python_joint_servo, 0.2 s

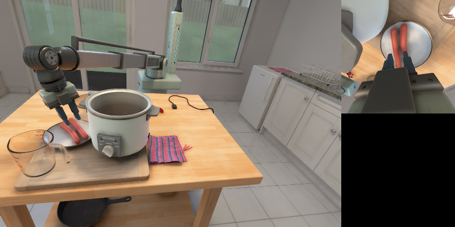R joints 31 101 280 276 9 -110 -61, 927 -488 984, -6 21 -98, 53 -82 -21, 29. Camera 1543 -333 1343, -83 29 -48, 27 96 11
arm.servo_j([0.540, 1.759, 0.280, 0.276, 0.161, -1.916, -1.066])
arm.gripper.move(0.029)

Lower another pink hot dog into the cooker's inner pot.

arm.servo_j([0.540, 1.737, 0.279, 0.275, 0.162, -1.908, -1.067])
